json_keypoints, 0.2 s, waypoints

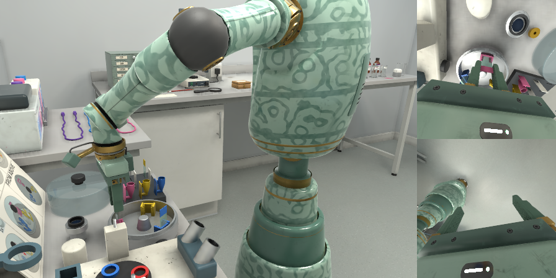R 185 -570 290, 0 0 -100, 0 -100 0, 110. L 319 505 99, -2 -2 -100, 80 -60 0, 25. Base. Camera -139 1014 483, 38 -86 -33, -91 -41 1
{"right": {"points": [184.9, -570.2, 410.3, 184.8, -505.2, 290.3, 184.9, -635.2, 290.3]}, "left": {"points": [320.6, 506.5, 218.6, 336.6, 491.2, 98.5, 300.7, 517.9, 98.7]}, "base": [0.0, 0.0, 0.000]}

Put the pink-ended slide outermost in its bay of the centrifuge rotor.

{"right": {"points": [185.0, -570.3, 410.2, 184.9, -505.3, 290.2, 185.0, -635.3, 290.2]}, "left": {"points": [320.2, 505.7, 213.2, 334.9, 491.5, 93.1, 301.6, 516.2, 93.3]}}
